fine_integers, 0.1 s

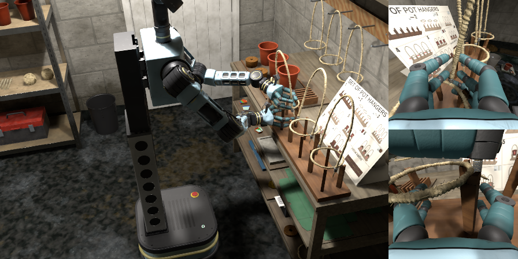R 595 -36 830, 99 8 -8, 7 -99 -12, 94, tips 19 -55 132, 19 56 131, -19 55 131, -19 -55 131. L 600 -77 919, 49 -85 -19, -87 -50 0, 14, tips 19 15 131, 19 -15 131, -19 -15 131, -19 15 131. Base. Camera -63 -1539 1931, 11 80 -59, 98 -18 -7
59521,-3599,82952,-22148,474,-20243,9387,1858,-5456,13153,1857,5551,13120,-1857,5486,13129,-1857,-5462,13101,59971,-7653,91907,17532,-10186,14476,1377,1880,1506,13091,1857,-1491,13114,-1857,-1502,13092,-1857,1499,13119,0,0,0

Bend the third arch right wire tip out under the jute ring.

59520,-3606,82957,-22147,473,-20243,9426,1858,-5450,13158,1857,5560,13109,-1857,5514,13125,-1857,-5501,13093,59974,-7651,91915,17534,-10187,14476,488,1881,1012,13092,1857,-999,13114,-1857,-1016,13093,-1857,1007,13119,13,19,1
